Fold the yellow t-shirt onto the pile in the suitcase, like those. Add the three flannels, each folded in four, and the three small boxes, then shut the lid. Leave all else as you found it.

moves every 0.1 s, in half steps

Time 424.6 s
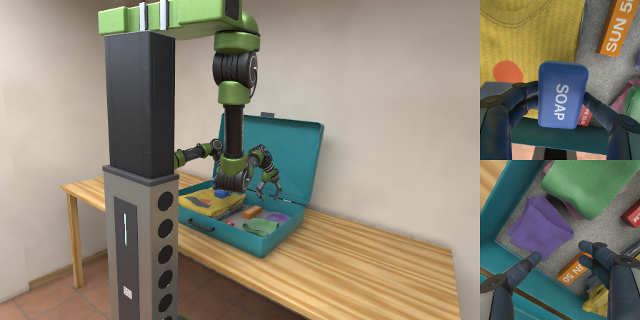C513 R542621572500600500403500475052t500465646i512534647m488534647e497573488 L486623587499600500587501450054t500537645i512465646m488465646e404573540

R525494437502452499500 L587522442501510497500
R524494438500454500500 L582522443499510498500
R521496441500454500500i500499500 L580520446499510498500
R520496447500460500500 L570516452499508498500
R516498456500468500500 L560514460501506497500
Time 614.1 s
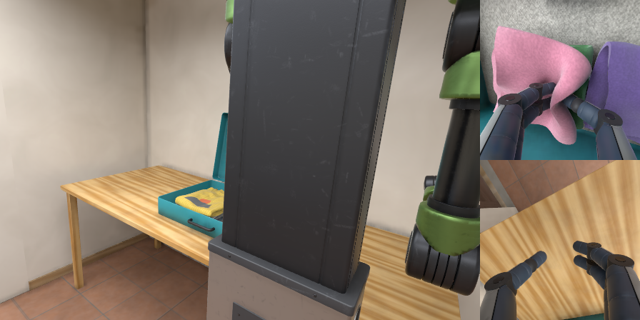C513 R659608445505600507419508441038t500472646i512527647m488527647e593565360 L540647553486597479555525580005t500509642i512487645m488488645e518550475

Lt500510503i500494501m500494501
Lt500511503i500494501m500494501
Lt500508502i500495501m500494501
Lt500506501i500493501m500492501
L498498497t500502500i500493501
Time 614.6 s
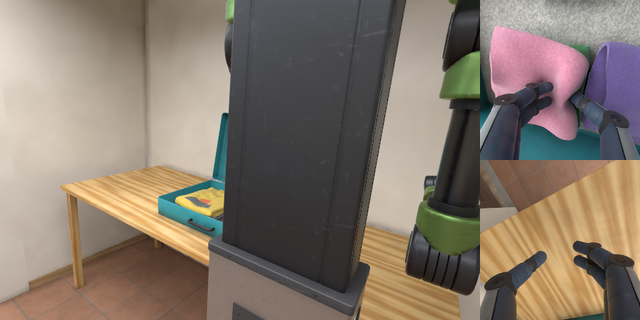C513 R659608445505600507419508441038t500472646i512527647m488527647e593565360 L541647553486597480555525580024t500522646i512481646m488481646e518550475

L499496498t500503499i500491501m500491500
L502496499i500493501m500492500
L504494502t500504500i500492501m500491500
L505492504i500493500
L503488505t500504500i500492500m500493500
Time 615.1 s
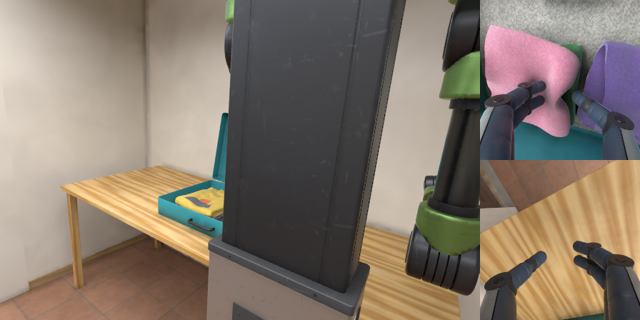C513 R659608445505600507419508441038t500472646i512527647m488527647e593565360 L541646554486597479555525580039t500526645i512471647m488470646e519550476

L503486505
L503486505t500504500i500495500m500499500
L505484504t500503500i500497500m500502500
L504482502t500504500i500501500m500502500
L503480501i500503500
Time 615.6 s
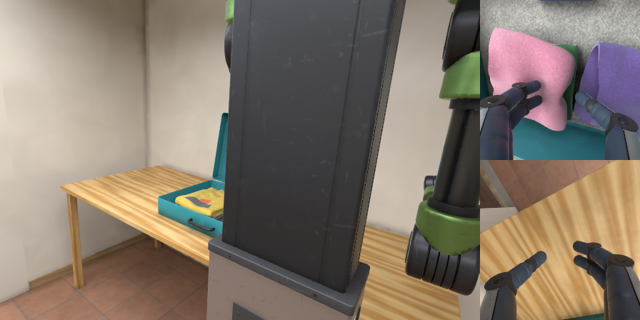C513 R659608445505600507419508441038t500472646i512527647m488527647e593565360 L542644555486597479555525580048t500531645i512465647m488468646e519550476

L502474499t500503500i500502500m500499500
L500466500
L499454498
L496444493
L493436488
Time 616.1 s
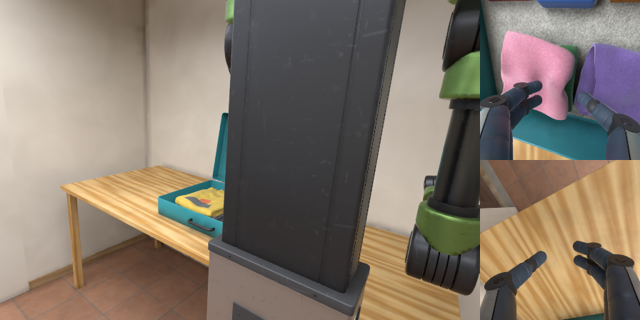C513 R659608445505600507419508441038t500472646i512527647m488527647e593565360 L542637555486597480555525580050t500534645i512467647m488467646e518552473

L491432484
L491440484
L494460490
hold
hold
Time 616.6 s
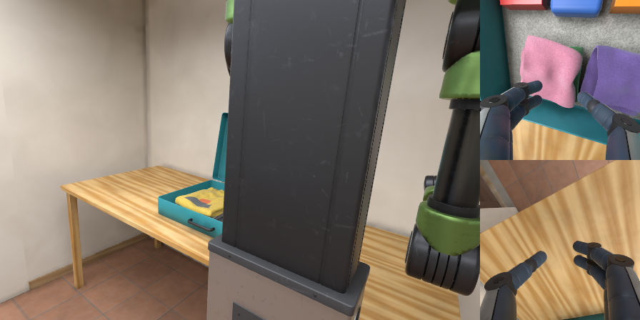C513 R659608445505600507419508441038t500472646i512527647m488527647e593565360 L541627553486597480555525580050t500534645i512467647m488467646e516555468

hold
hold
hold
B504503500
B513510500
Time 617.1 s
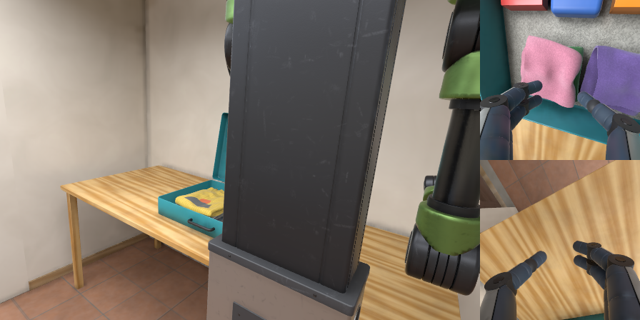C513 R659608445505600507419508441038t500472646i512527647m488527647e593565361 L541627553486597479555525580050t500534645i512467647m488467646e516555469

B525520500
B533526500
B533526500
B525520500
B512510500
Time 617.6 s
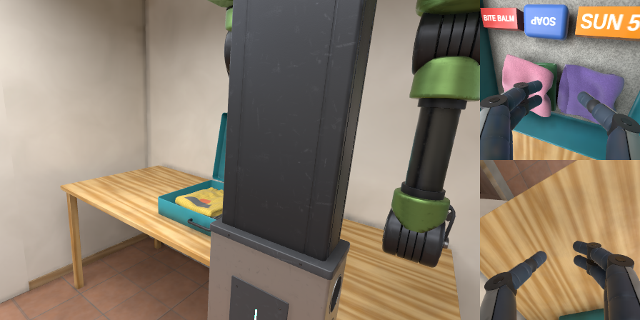C513 R658608466505600506419508441038t500472646i512527647m488527647e592565379 L539629574486597479555526580050t500534645i512467647m488467646e515554487

hold
hold
hold
R502500503500502500500
hold
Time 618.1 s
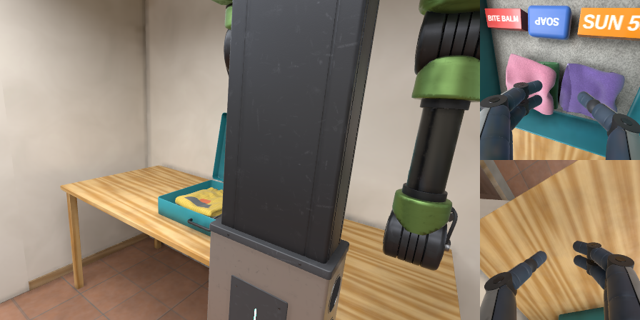C513 R658607462505600508419509442038t500472646i512527647m488527647e592564379 L539626571486597480555524580050t500534645i512467647m488467646e515555487

hold
hold
hold
hold
hold
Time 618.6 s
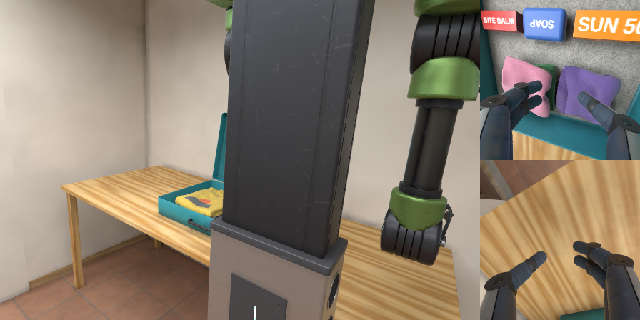C513 R658608464505600507419508442038t500472646i512527647m488527647e592565379 L539627573486597479555525580050t500534645i512467647m488467646e515555487

hold
hold
hold
hold
L498496497
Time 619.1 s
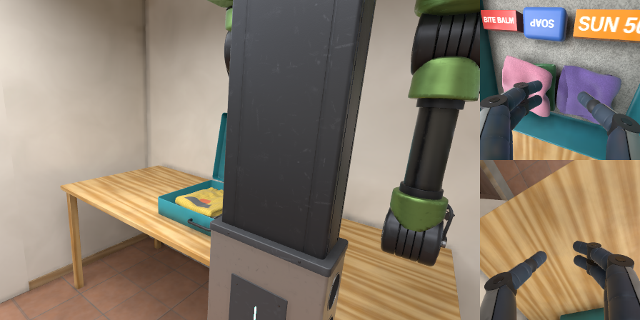C513 R658608465505600507419508442038t500472646i512527647m488527647e592565380 L539627573486597479555525580050t500534645i512467647m488467646e515555488

R499496494e501514502 Le499514498
Re503524505 Le499524498
Re504534507 Le499534498
Re505538509 Le499538498
Re506544510 Le499544498
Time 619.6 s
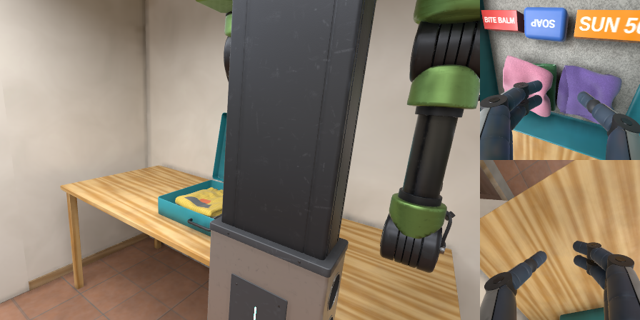C513 R658607464505600507419508442038t500472646i512527647m488527647e592569380 L539627573486597480555525580050t500534645i512467647m488467646e515559487

Re509550511 Le499550498
Re510554513 Le500554500
Re512556516 Le501556502
Re513558518 Le502556503
Re514558520 Le503556505
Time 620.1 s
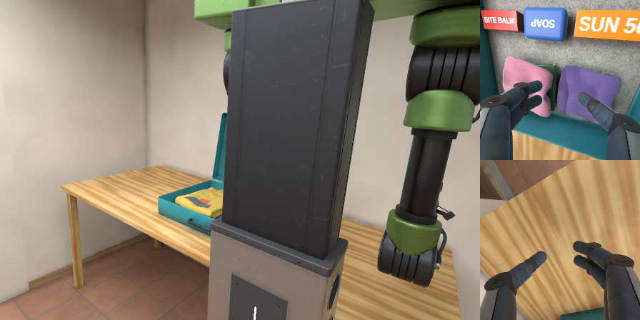C513 R658607464505600507419508442038t500472646i512527647m488527647e594579382 L539627573486597480555525580050t500534645i512467647m488467646e515570486

Re514558520 Le501554506
Re515556521 Le502552508
R499500498e514552520 Le502548508
Re514546520 Le502542508
Re512538516 Le502534508
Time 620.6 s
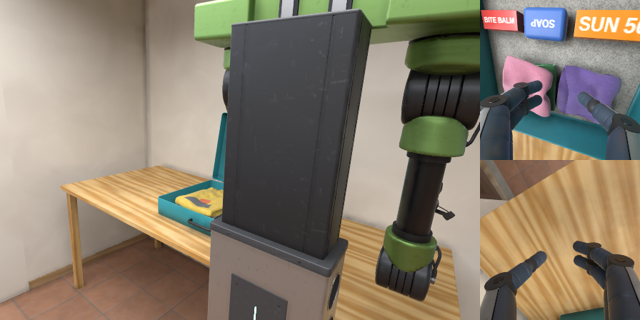C513 R658607464505600507419508442038t500472646i512527647m488527647e596590385 L539627573486597480555525580050t500534645i512467647m488467646e515580487

Re511530515 Le502526508
R499500498 L499500498
hold
hold
hold
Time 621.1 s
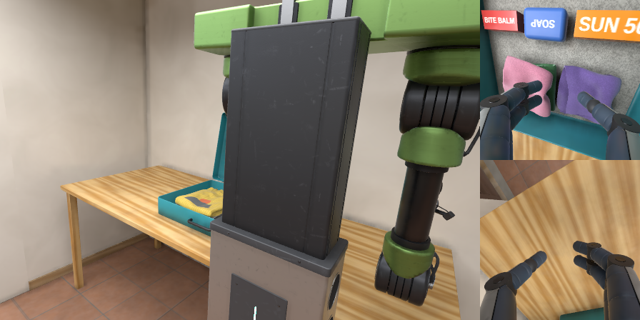C513 R658607464505600507419508442038t500472646i512527647m488527647e597593387 L539627573486597479555525580050t500534645i512467647m488467646e515583488

L496476500502500499500i500501500
L490452506505500497500
L484426512509500495500t500496500i500503500m500503500
L480410514510500494500t500498500i500502500m500502500
L478398518509500492500t500496499i500504499m500503499
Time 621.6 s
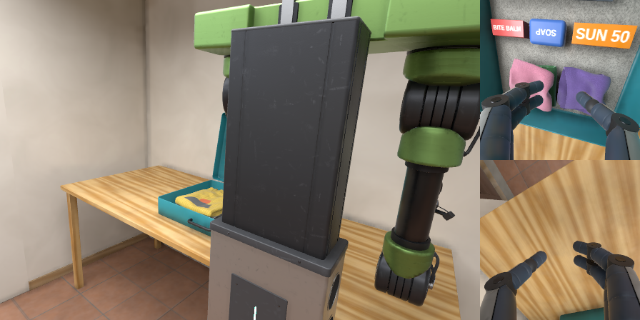C513 R658608464505600507419508442038t500472646i512527647m488527647e597593387 L537616575489598484555520581046t500532645i512469647m488469646e514583489

L475388521511500491500t500499500i500501500m500501500
L472384528511500491500t500501500
L471380533514500492500i500499500
L469378539516500491500
L470376543517500490500t500500501
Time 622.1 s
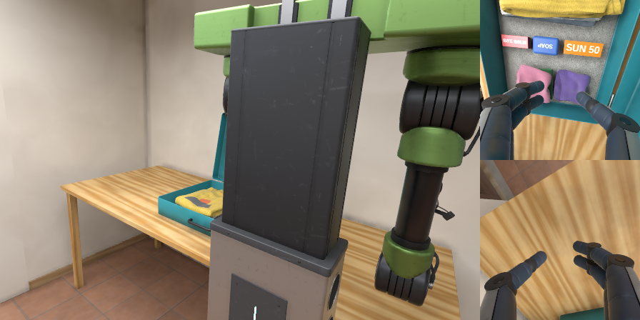C513 R658608464505600507419508442038t500472646i512527647m488527647e597593387 L532593582495600493556509582046t500532645i512469647m488469646e513579496

L469376546516500488500t500499500
L470376548516500488500t500499500
L471376549516500488500
L472376551516500488500
L473378553516500488500i500501500m500501500
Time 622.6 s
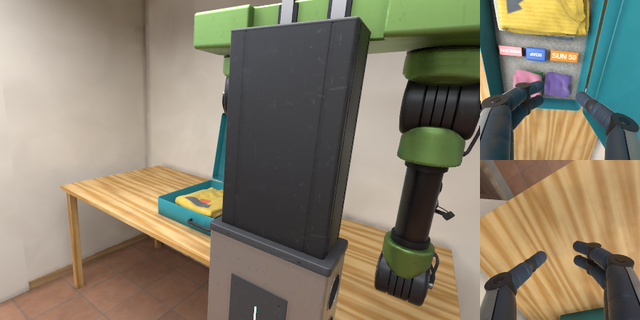C513 R658608464505600507419508442038t500472646i512527647m488527647e597593387 L526569592503600504556495583045t500531645i512469646m488469646e509571508

L477378555517500490500
L481380559516500491500
L486380564516500491500
L490382566516500491500t500496500i500503500m500503500
L494384569516500491500t500499500i500501500m500501500
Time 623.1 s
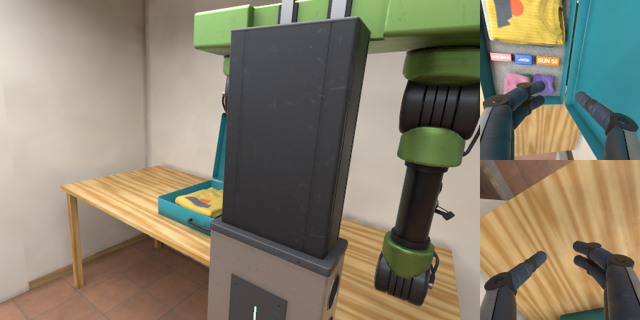C513 R658608464505600507419508442038t500472646i512527647m488527647e597593387 L523546605509599514556483581041t500530645i512471646m488471646e506557521

L496386569516500491500
L499388570513500490500
L504394570513500490500
L505402569512500493500t500499500i500501500
L513412569512500493500i500501500
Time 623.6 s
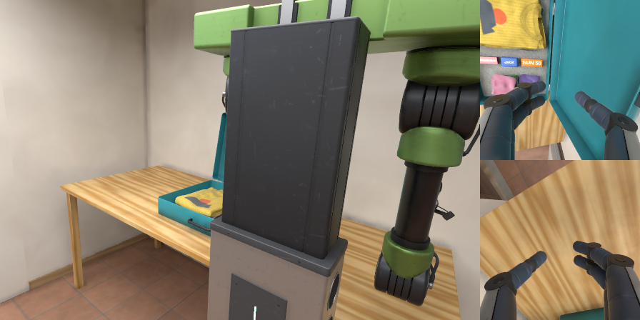C513 R658608464505600507419508442038t500472646i512527647m488527647e597593387 L524526620515596521555474580041t500530645i512472646m488471646e505540532

L517422569510500494500
L522432566510500494500
L523440563509500495500
L521450555509500495500
L518458547
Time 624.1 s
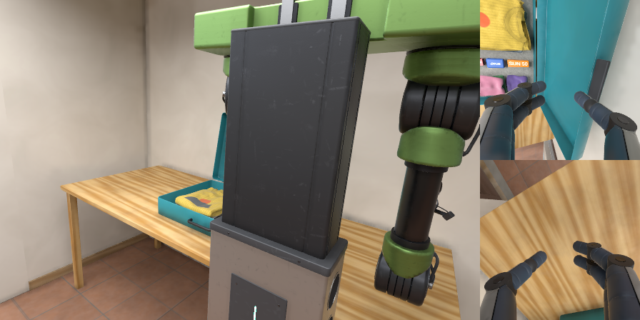C513 R658608464505600507419508442038t500472646i512527647m488527647e597593387 L528514633519595526554468578041t500529645i512472646m488471646e506523538

L513470530
hold
hold
hold
hold
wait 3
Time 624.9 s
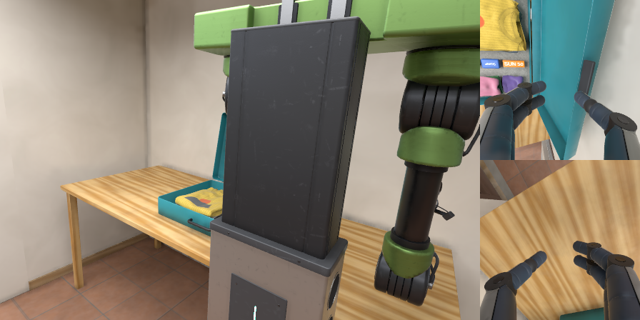C513 R658608464505600507419508442038t500472646i512527647m488527647e597593387 L529511636520594528553466578041t500529645i512472646m488471646e507518539

L501496495
L503496494
hold
hold
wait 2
L506500506502500499500t500498500i500502500m500501500
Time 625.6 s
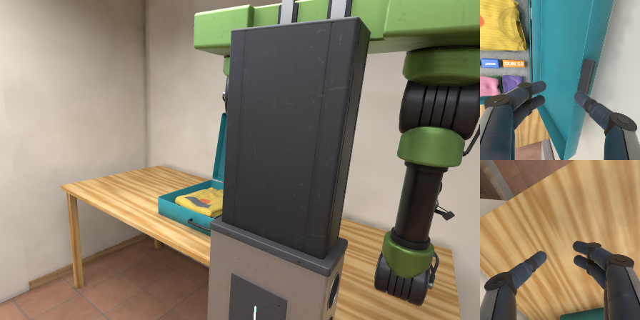C513 R658608464505600507419508442038t500472646i512527647m488527647e597593387 L529511636520594528553466578040t500529645i512472646m488471646e507518539

L514504515503500498500t500494499i500504499m500504499
L521508527505500497500t500498500i500502500m500502500
L526510533505500497500t500493498i500505499m500506499
L528512539507500496500t500499500i500501500m500500501
L528514539507498496500t500495499i500504499m500503499
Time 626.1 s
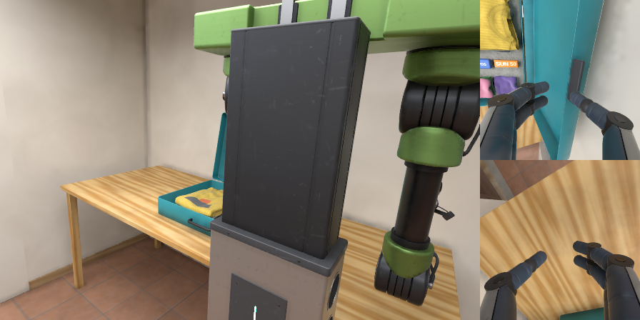C513 R658608464505600507419508442038t500472646i512527647m488527647e597593387 L533513643521593530553463577030t500523644i512477646m488475646e508515539

L527516538t500501501i500500501m500500501
L525516532505500497500t500497500i500503500m500504500
L522518526t500501501i500499501m500500501
L519518521503500498500
L515516517t500502500m500499500
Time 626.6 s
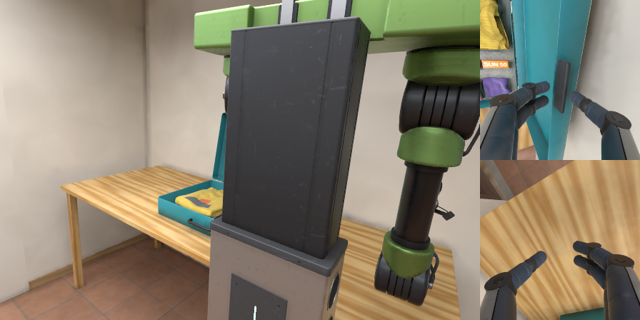C513 R658608464505600507419508442038t500472646i512527647m488527647e597593387 L538517649523592532552460576029t500523645i512477647m488477647e510511540

L513514514t500502500
L508508507503500501500
hold
Lm500501500
hold
L500498496
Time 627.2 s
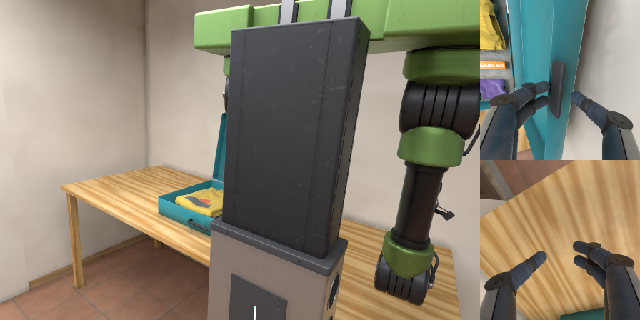C513 R658608464505600507419508442038t500472646i512527647m488527647e597593387 L539519651523591533552460575030t500524645i512477647m488477646e511510540

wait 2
L499502494
L499506494
L498514492
L498518492
L499520491
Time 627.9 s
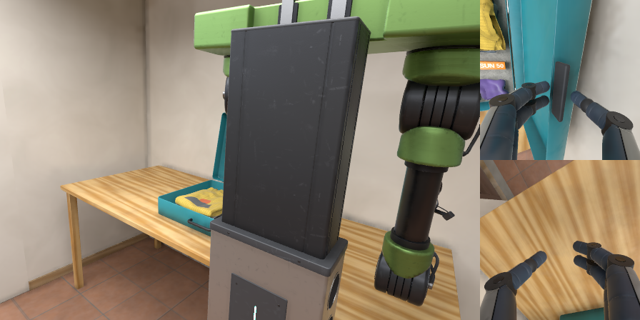C513 R658608464505600507419508442038t500472646i512527647m488527647e597593387 L539521651523591533552460575030t500524645i512477647m488477646e511512540

L499518491
L499516491
L499512494
hold
L500502496
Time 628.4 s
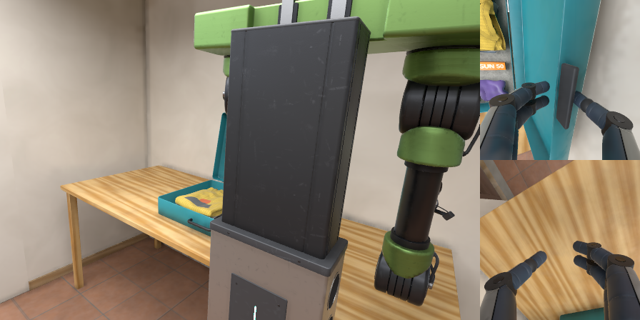C513 R658608464505600507419508442038t500472646i512527647m488527647e597593387 L539524650523591533552460575030t500524645i512477647m488477646e511515539

hold
hold
hold
L497496490t500499500i500502500m500501500
L494492485t500494499i500505499m500505499
L489490477t500500501i500501500m500501500
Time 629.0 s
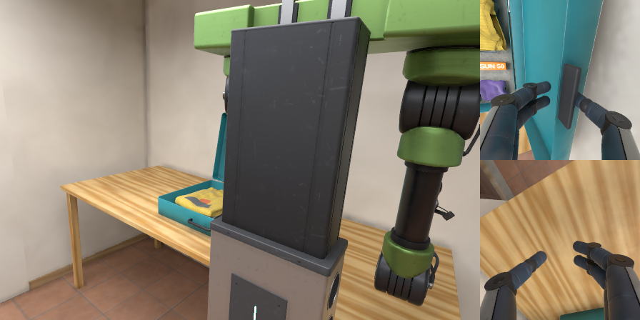C513 R658608464505600507419508442038t500472646i512527647m488527647e597593387 L538524650523591533552460575026t500522645i512480646m488480646e510516539

L486486471498500501500t500495499i500504499m500504499
L479484464t500490497i500507498m500507498
L475482457497500502500t500488496i500508498m500507498
L469484446497500502500t500487495i500508497m500508497
L466482441495500503500t500493497i500504499m500504499
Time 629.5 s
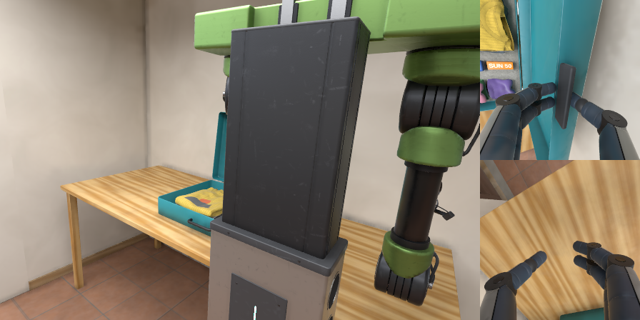C513 R658608464505600507419508442038t500472646i512527647m488527647e597593387 L533523643522592532552461576011t500515643i512486644m488486644e509522538

L460484435t500492496i500505498m500505498
L457484430497500502500
L454488425t500489496i500508498m500508498
L452486422500500500500
L452492422502500499500
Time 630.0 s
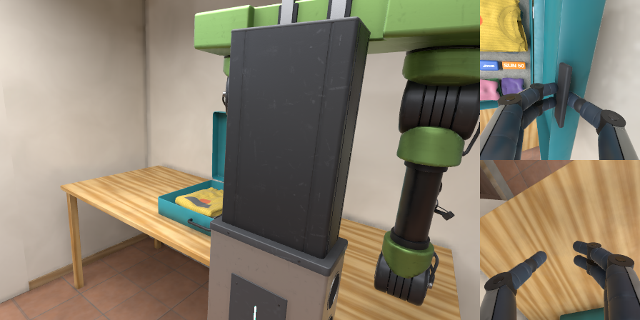C513 R658608464505600507419508442038t500472646i512527647m488527647e597593387 L525521630521593530552463577007t500513643i512489644m488489644e504532535

L452494422503500498500t500489496i500508498m500508498
L452498422i500509497m500509497
L452500422503500498500t500489496
L453502423503500498500i500510496m500510496
L456504428503500498500t500488495m500509497
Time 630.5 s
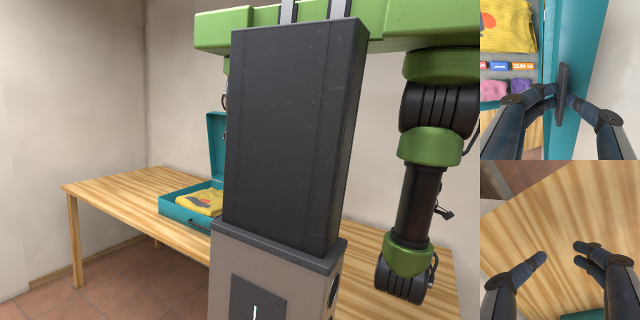C513 R658608465505600507419508442038t500472646i512527647m488527647e597593387 L515522616522592533552461576004t500511643i512490645m488490644e498543530

L462504434502500496500
L468502445502502496500
L479498459
L488494475502500499500t500488495i500510497m500510496
hold
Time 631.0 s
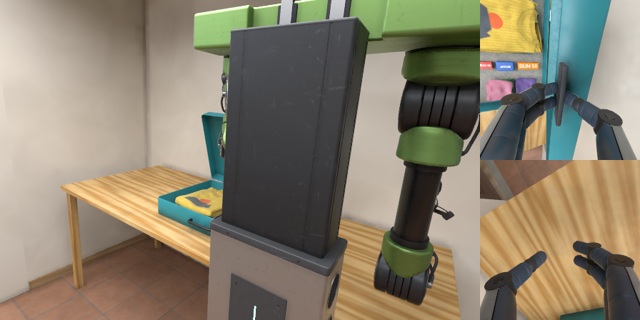C513 R658608465505600507419508442038t500472646i512527647m488527647e597593387 L510524609524591534551459575004t500511644i512490645m488490645e494550526

hold
Lt500487494i500511495m500512495
L500490493
L499490491
L495492484502500499500
L487496473503500498500
L478502458507500496500
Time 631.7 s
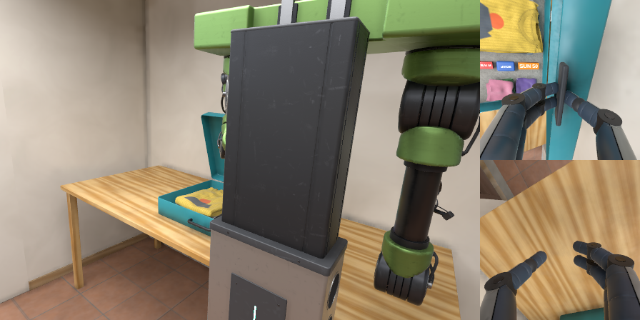C513 R658608465505600507419508442038t500472646i512527647m488527647e597593387 L509525608524591534551458575003t500511644i512491646m488490645e493551525

L467508443509500495500
L459516429510500494500
L451522420512500493500
L447528413513500490500
L445534409515502489500
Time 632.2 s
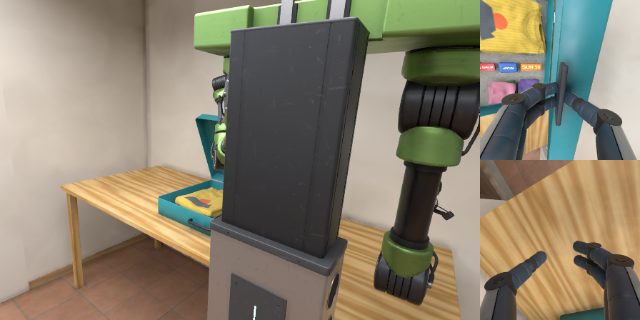C513 R658608465505600507419508442038t500472646i512527647m488527647e597593387 L501529596527587541549451572003t500511644i512491646m488490646e488562515

L445540409515502489500
L445544409516500488500
L446548411518500487500
L446552411520500486500
L449556412521500485500
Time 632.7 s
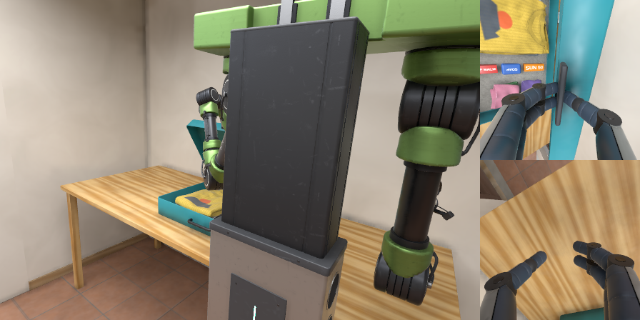C513 R658608465505600507419508442038t500472646i512527647m488527647e597593387 L491539581534580550545440566003t500511644i512491646m488490646e483577496

L450560414521500485500
L452564417521500485500
L454566421521500485500
L455570422521500485500
L456572424521500485500
